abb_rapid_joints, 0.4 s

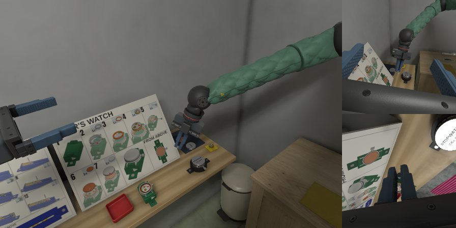R joints 78 41 -103 111 -102 47 117, 688 -24 109, 7 45 -89, -70 -61 -37, 8. L joints 3 34 17 130 -72 70 -51, 579 289 412, 33 -94 -7, -93 -31 -20, 110. Torso joints 840. Camera 162 190 588, 81 -30 -51, -41 -91 -11
T_ROB_R: MoveAbsJ [78.4,40.6,-102.9,110.8,-101.7,47.4,116.7], vmax, fine, tool0;
T_ROB_R: g_MoveTo 7.6;
T_ROB_L: MoveAbsJ [3.4,34.0,16.5,130.3,-71.5,69.5,-51.4], vmax, fine, tool0;
T_ROB_L: g_MoveTo 110.0;
Set_torso [839.9];

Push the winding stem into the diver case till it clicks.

T_ROB_R: MoveAbsJ [75.1,38.6,-101.2,110.3,-96.1,44.8,128.8], vmax, fine, tool0;
T_ROB_R: g_MoveTo 0.5;
T_ROB_L: MoveAbsJ [3.5,34.0,16.5,130.4,-71.5,69.5,-51.2], vmax, fine, tool0;
Set_torso [838.6];
